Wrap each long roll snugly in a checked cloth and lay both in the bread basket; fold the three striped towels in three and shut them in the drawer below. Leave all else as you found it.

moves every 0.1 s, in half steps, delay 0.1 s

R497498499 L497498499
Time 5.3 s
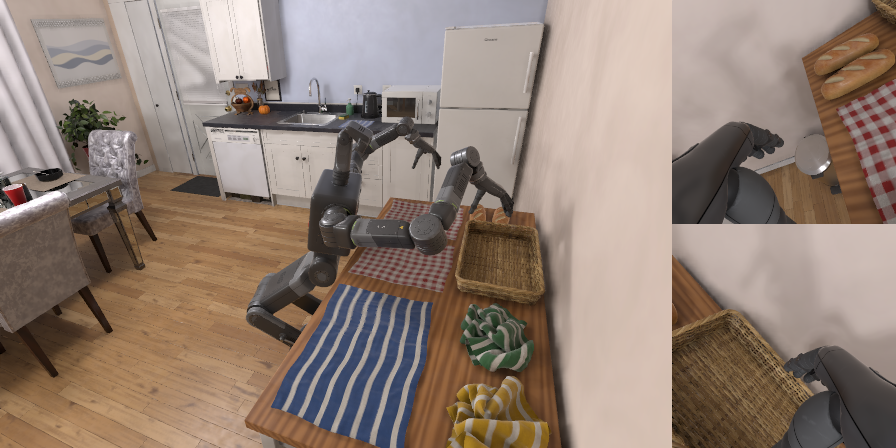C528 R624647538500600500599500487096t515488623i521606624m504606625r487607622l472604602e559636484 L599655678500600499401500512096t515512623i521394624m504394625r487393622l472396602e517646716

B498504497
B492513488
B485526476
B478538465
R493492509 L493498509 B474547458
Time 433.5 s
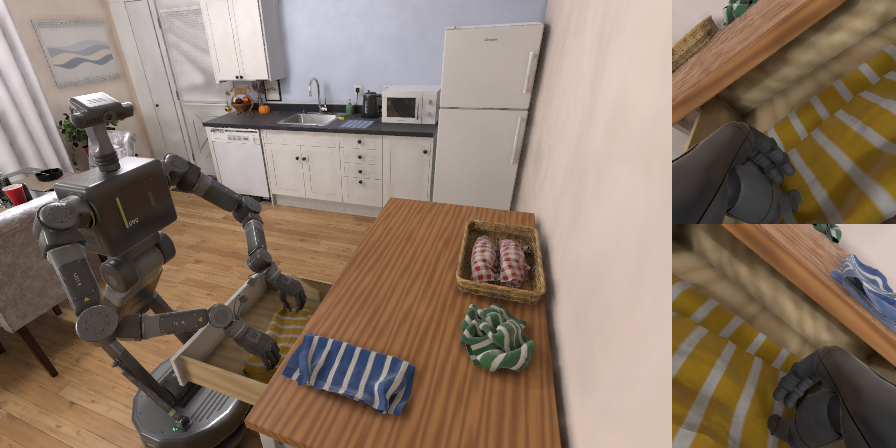C528 R433728456510599505595491472014t515532624i521562625m504562625r488562622l472564609e333662432 L445728513506599491404509528014t515467624i521438625m504438625r488438622l472436609e394664598

R508504494 L512502493
R511502491e513492501 L514502492
R510500493 L514500492
R508498494 L512500493
R506498498 L508498494
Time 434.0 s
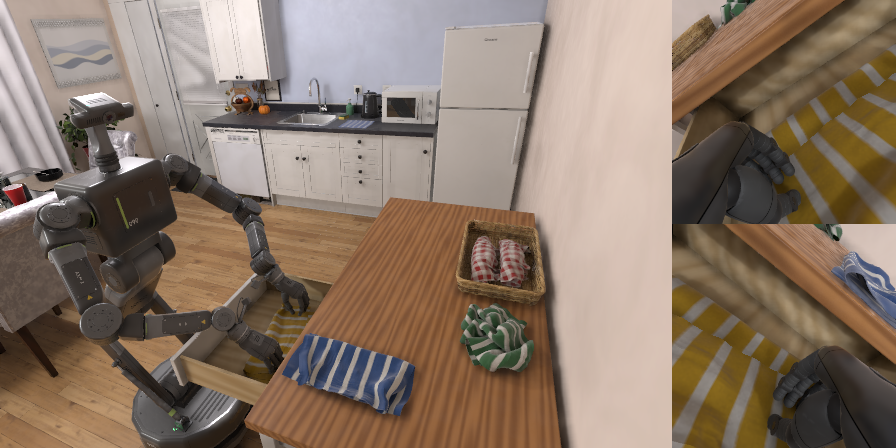C528 R435729454510599505595492471014t515532624i521562625m504562625r488562622l472564609e335661432 L449729511506599491404509528014t515467624i521438625m504438625r488438622l472436609e395664595

R505498496 L507498495
hold
hold
hold
R497496503 L495496504
R493492505 L490492507
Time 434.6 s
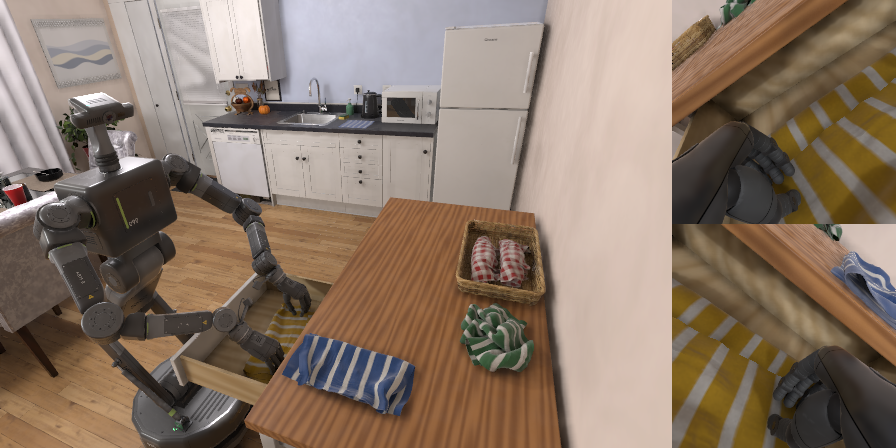C528 R436729454510599505595491471014t515532624i521562625m504562625r488562622l472564609e336661433 L450729510506599491404509528014t515467624i521438625m504438625r488438622l472436609e395664594

R492492506 L486492508
R491494504 L482494508
R491500504 L482500508
R491504504 L482504510
R496508502 L492508506
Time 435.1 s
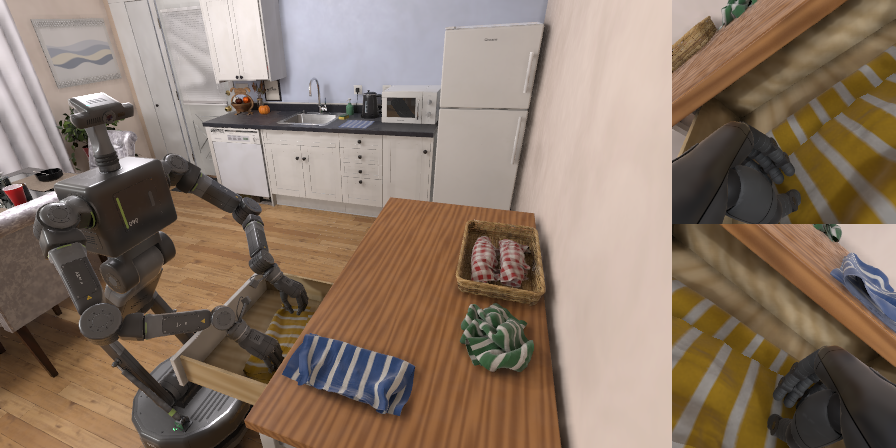C528 R434728455510599505595491471014t515532624i521562625m504562625r488562622l472564609e334662432 L446728512507599491404509528014t515467624i521438625m504438625r488438622l472436609e394664597

R502508499 L502508499
R507504497 L512504493
R510500493 L515500489e511492485
R511498491 L516498491
R508498494 L514498492
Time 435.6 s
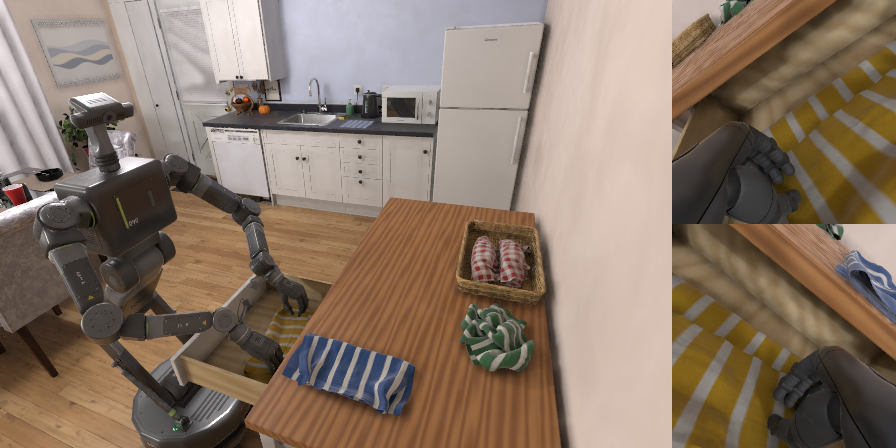C528 R436730454510599505595491472015t515532624i521562625m504562625r488562622l472564609e336662433 L448730511507599491404509528014t515467624i521438625m504438625r488438622l472436609e395664594

R505498496 L510498493
R503496497 L508496494
hold
R500498500
hold
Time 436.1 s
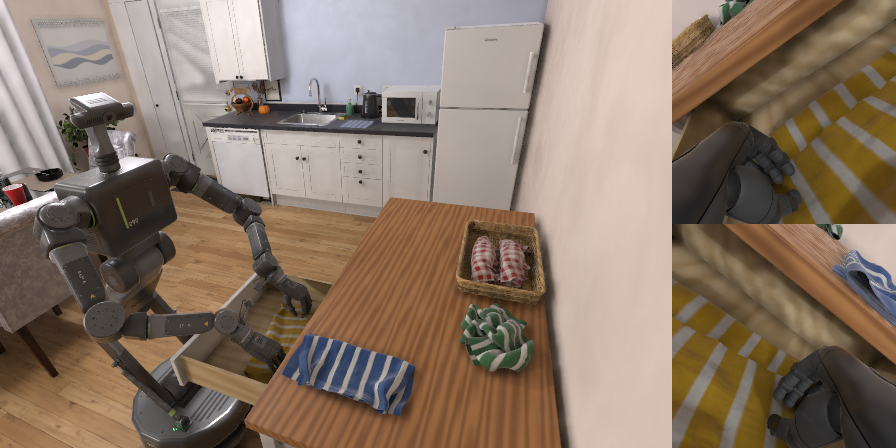C528 R437730453510599505595491471015t515532624i521562625m504562625r488562622l472564609e337661433 L451730509506599491404509528014t515468624i521438625m504438625r488438622l472436609e396663593

hold
R498484501500498500500 L495486504501502493500
R497468503500496500500 L493474509502504484500
R494452507500490500500 L491476525502506475500
R489446511500486500500 L491486541503506471500
R488448512500484500500 L492496547503506471500
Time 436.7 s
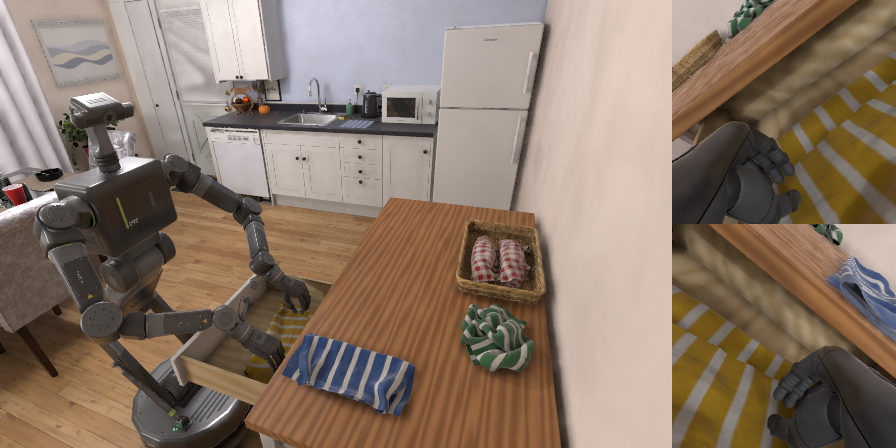C528 R437724454510599505597491476015t515532624i521562625m504562625r488562622l472564609e336658430 L450726513518598492407520531014t515468624i521438625m504438625r488438622l472436609e393664599

R486454513500484500500 L496500541502506473500
R488464512500484500500e496476476 L497510528501504482500
R489472509500486500500 L498518516501502491500
R493484505 L499516507
hold
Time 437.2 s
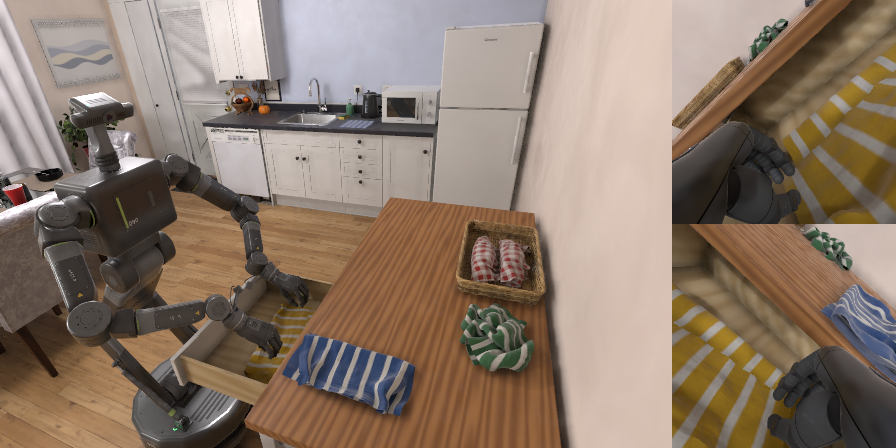C528 R434715456509599506599491488015t515532624i521562625m504562625r488562622l472564609e334654424 L450728520533594492412534534014t515468624i521438625m504438625r488438622l472436609e389666605

hold
hold
R498498501 L500504500
L500508500
L504508498
L507504497
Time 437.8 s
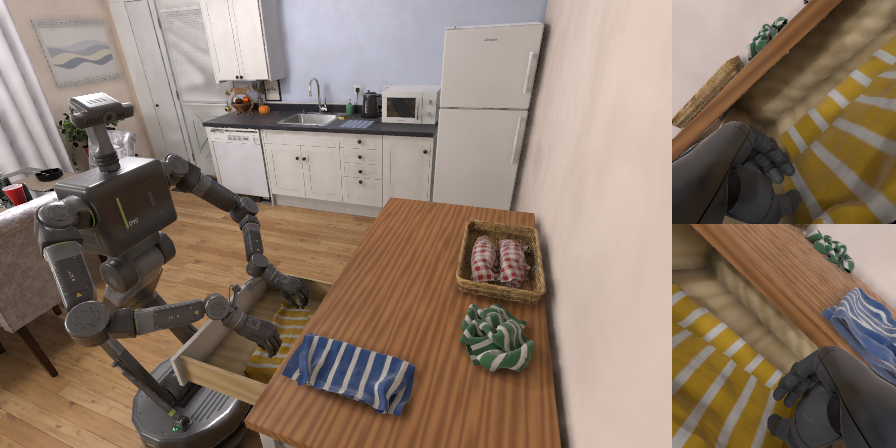C528 R434714457509599506599491489015t515532624i521562625m504562625r488562622l472564609e334654424 L450730520533594492412534534014t515467624i521438625m504438625r488438622l472436609e389667604

L513504495
L518504492t500502500e511496485
L521504493e511494485
L519502494
L516502496t500503501
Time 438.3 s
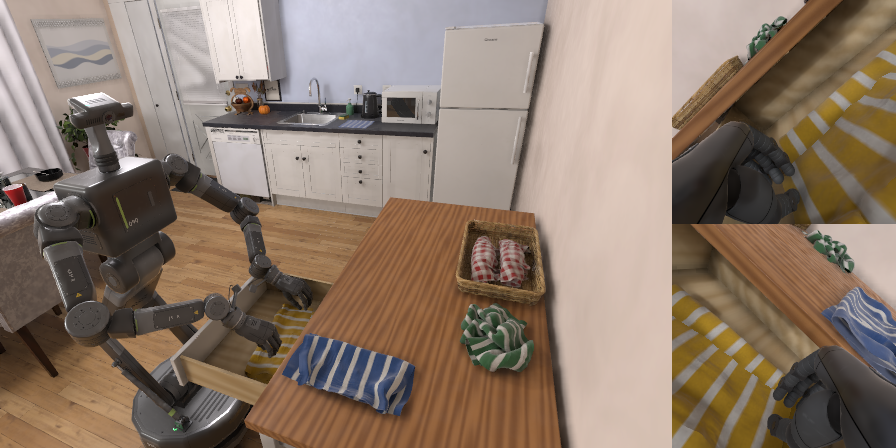C528 R434714457509599506599491488015t515532624i521562625m504562625r488562622l472564609e334654424 L454730519533594492412534534013t515466624i521438625m504438625r488438622l472436609e391666601

L516502496
L512504497t500503501
L508504499
L504504500
Lt501503501
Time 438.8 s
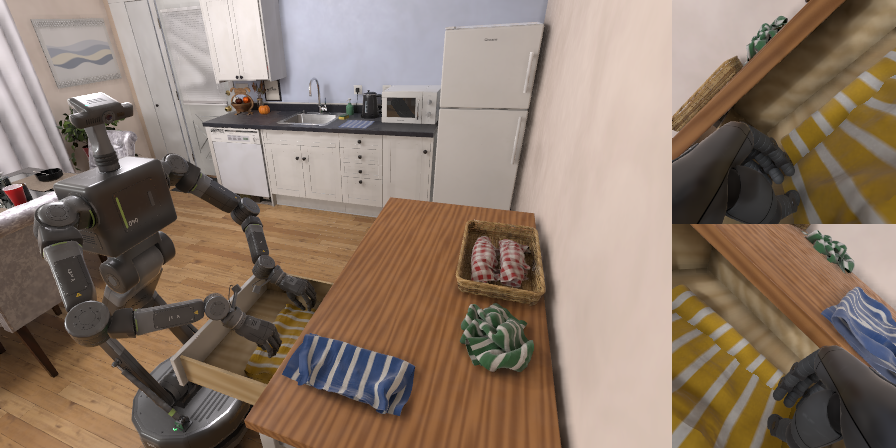C528 R434714457509599506599491488015t515532624i521562625m504562625r488562622l472564609e334654424 L457730517533594492412534534014t514468624i521438625m504438625r488438622l472436609e392666599

hold
hold
R496484502500502500500t500495500i500505500m500505500r500505500l500505500 L498480501501500502500t501510501i500494500m500493500r500494500l500493500
R494468501500504500500t500489500i500511500m500511500r500511500l500510500 L494454501503500507500t501517500i500488500m500488500r500490500l500489500
R486450497499510503500t500487500i500513500m500512500r500511500l500511500 L488422497504500514500t501516500i500488500m500488500r500489500l500489500
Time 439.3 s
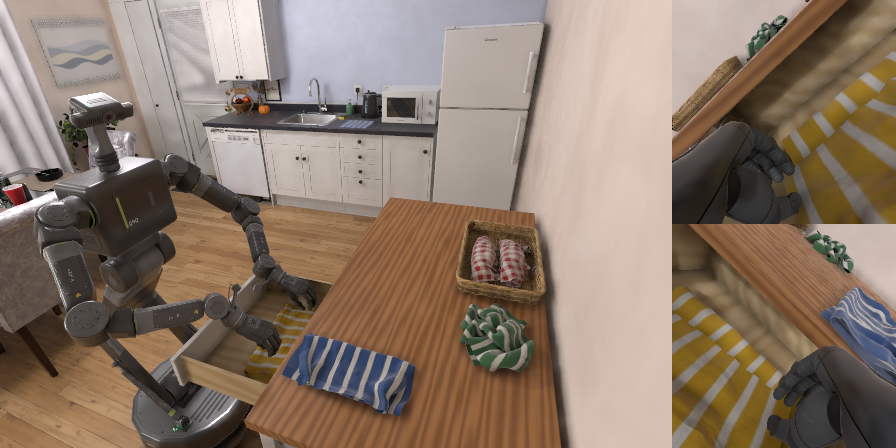C528 R433712457509599506599492487024t515528625i521566625m504567625r488567622l472569609e334653424 L457726517531595493412532535029t515477625i521433625m504432625r488432622l472430610e393664600

R477442497496514506500i500509500r500509500l500509500 L478404494503502518500t500506499r500492500l500492500e535452522
R470438495496518506500m500504500r500504500 L471398493502502521500e538448518
R467436494497518508500 L471398493503502523500t499497500
R467434490497518508500 L473398492504500524500
R472432490497516508500 L475398493505500522500
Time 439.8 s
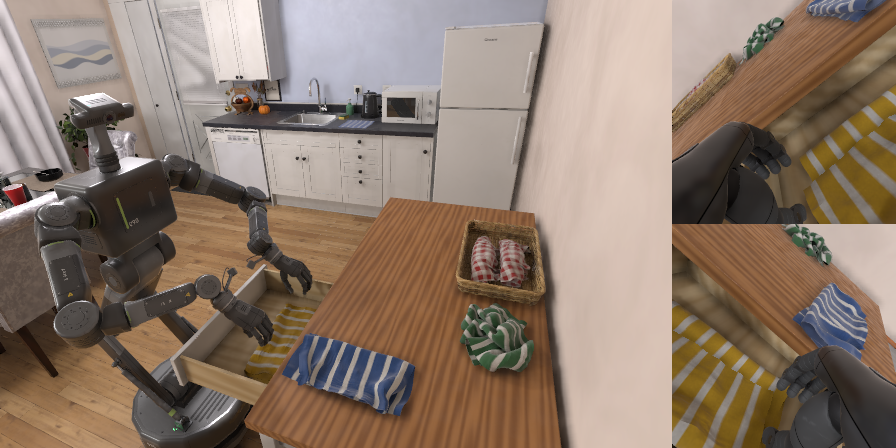C528 R427697455505600502596496474042t515519624i521575626m504575625r488575622l473578609e332649419 L451703516514599495408515536042t515482624i521425625m504425625r488424622l472422610e401653604

R476432491496514506500 L478404494506500519500
R480436493498512505500e508468488 L481412497507502517500e528456488
R482444494498510505500 L486428497505502513500e523462488
R488456497500508504500 L490446498504500509500
R492476497499504503500 L493470499502500506500
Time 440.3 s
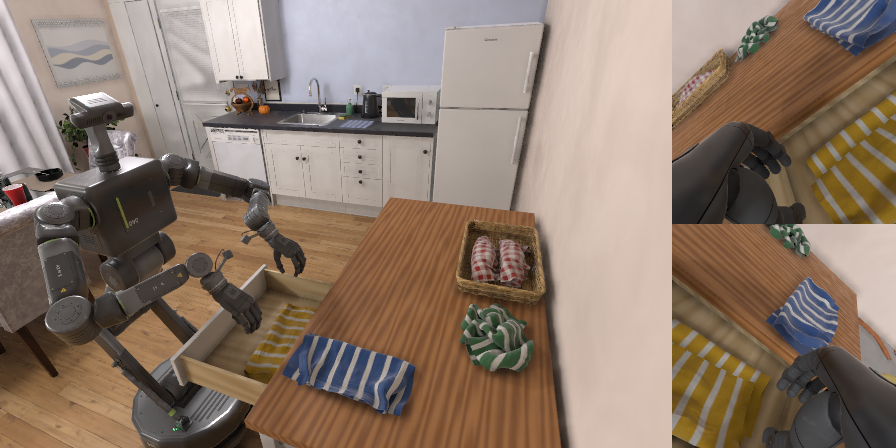C528 R422683453501600500593500464042t515518624i521575626m504575625r488575622l473578609e334643417 L446683515501600499407501537041t515481625i521425625m504425625r488424622l472422610e407644602

R496490500
hold
hold
L503520503498500496500t500494500i500505500m500505500r500506500l500504500
L509544505498500490500t500488500i500510500m500511500r500512500l500510500
